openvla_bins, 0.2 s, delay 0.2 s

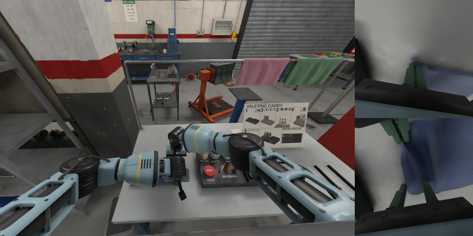R -9 261 706, -3 84 54, -100 0 -6, 40. L -5 326 617, -1 64 77, -100 3 -4, 4. Base. Camera 1454, 0 -79 -61

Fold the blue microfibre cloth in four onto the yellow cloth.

126 128 128 126 127 129 67 128 128 128 128 128 128 9 128 128 128
